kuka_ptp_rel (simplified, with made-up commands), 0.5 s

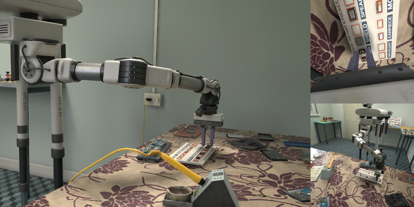R joints -12 91 -99 66 94 -82 -27, 701 449 39, 1 0 -100, -97 -24 -1, 22. Torso joints 431. Base. Camera 1211 -631 332, -58 81 -12, 81 59 4

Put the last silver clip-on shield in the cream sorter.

PTP_REL {A1 13.87, A2 3.41, A3 0.39, A4 23.61, A5 0.35, A6 0.76, A7 5.79}
GRIP(17.8)
SET_torso({t1 1.9})
